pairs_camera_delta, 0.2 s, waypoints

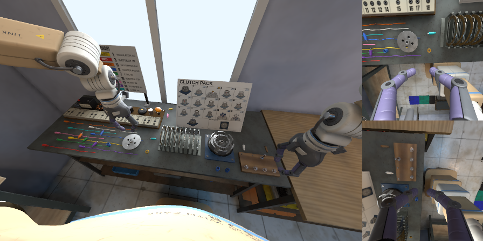R 347 153 424, 0 65 76, -14 75 -64, 17, tips 0 -17 146, 0 17 147. L -230 36 517, 0 65 76, 99 10 -9, 28, tips 0 23 146, 0 -22 147. Base. Head 8 49. Camera 1440, 0 -65 -76

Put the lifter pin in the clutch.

R: position x=+5 y=-1 z=+10 grip=+1 thumb thumb_x=+0 thumb_y=-1 thumb_z=+0 index index_x=+0 index_y=+1 index_z=+0 | L: position x=+1 y=+0 z=-1 grip=-1 index index_x=+0 index_y=-1 index_z=+0 | base forward=+0 left=+0 turn_left=+0.0 | head pan=-0.2 tilt=+0.0
